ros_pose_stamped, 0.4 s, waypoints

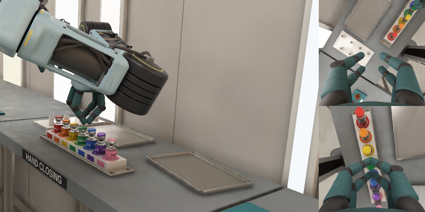R 425 -5 102, 6 24 -97, 97 -26 0, 0, tips 19 -8 130, 19 5 130, -19 7 130, -19 -7 130. L 478 264 205, 12 -23 -97, -87 -50 1, 31, tips 19 24 131, 19 -24 131, -19 -24 131, -19 24 131. Base. Camera -165 -859 332, 70 69 -18, 71 -70 7
right_pose: {position: {x: 0.4247, y: -0.0049, z: 0.1020}, orientation: {x: -0.787, y: -0.605, z: -0.096, w: 0.075}}
right_gripper: {position: 0.0000}
right_thumb: {thumb_x: 0.0186, thumb_y: -0.0078, thumb_z: 0.1303}
right_index: {index_x: 0.0186, index_y: 0.0053, index_z: 0.1303}
right_middle: {middle_x: -0.0186, middle_y: 0.0066, middle_z: 0.1301}
right_ring: {ring_x: -0.0186, ring_y: -0.0068, ring_z: 0.1305}
left_pose: {position: {x: 0.4781, y: 0.2640, z: 0.2047}, orientation: {x: 0.858, y: -0.496, z: 0.112, w: 0.070}}
left_gripper: {position: 0.0313}
left_thumb: {thumb_x: 0.0186, thumb_y: 0.0238, thumb_z: 0.1310}
left_index: {index_x: 0.0186, index_y: -0.0238, index_z: 0.1310}
left_middle: {middle_x: -0.0186, middle_y: -0.0236, middle_z: 0.1308}
left_ring: {ring_x: -0.0186, ring_y: 0.0236, ring_z: 0.1311}
base: {forward: 0.0000, left: 0.0000, turn_left: 0.000}

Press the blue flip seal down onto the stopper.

right_pose: {position: {x: 0.4230, y: -0.0301, z: 0.0950}, orientation: {x: -0.787, y: -0.604, z: -0.098, w: 0.078}}
right_thumb: {thumb_x: 0.0186, thumb_y: -0.0063, thumb_z: 0.1301}
right_index: {index_x: 0.0186, index_y: 0.0025, index_z: 0.1293}
right_middle: {middle_x: -0.0186, middle_y: 0.0025, middle_z: 0.1287}
right_ring: {ring_x: -0.0186, ring_y: -0.0027, ring_z: 0.1291}
left_pose: {position: {x: 0.4777, y: 0.2636, z: 0.2049}, orientation: {x: 0.858, y: -0.496, z: 0.111, w: 0.069}}
left_thumb: {thumb_x: 0.0186, thumb_y: 0.0241, thumb_z: 0.1310}
left_index: {index_x: 0.0186, index_y: -0.0236, index_z: 0.1310}
left_middle: {middle_x: -0.0186, middle_y: -0.0240, middle_z: 0.1308}
left_ring: {ring_x: -0.0186, ring_y: 0.0241, ring_z: 0.1311}
base: {forward: 0.0001, left: -0.0003, turn_left: 0.000}
